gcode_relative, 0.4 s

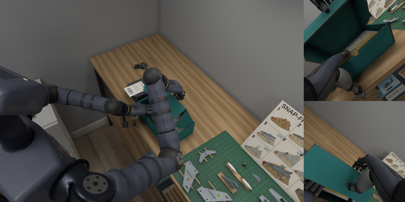R 611 -103 1051, -1 0 -100, 94 -34 -1, 50, tips 15 15 124, 21 79 126, 4 79 125, -13 80 121, -28 82 109. L 538 1 861, 18 -9 -98, -86 47 -20, 96, tips 16 12 123, 26 -137 104, 2 -145 110, -17 -138 104, -34 -114 95. Base. Camera 26 -460 1837, 51 40 -76, 61 -79 -1

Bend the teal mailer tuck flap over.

T1 G91 G1 X0.0 Y0.0 Z0.0 A0.0 B0.0 C0.0 S49.4
T1 M100 (thumb) -0.9 -1.6 0.6
T2 G91 G1 X0.4 Y2.8 Z-4.7 A2.0 B3.8 C0.2 S96.0
T2 M100 (middle) 6.3 -2.4 -1.4
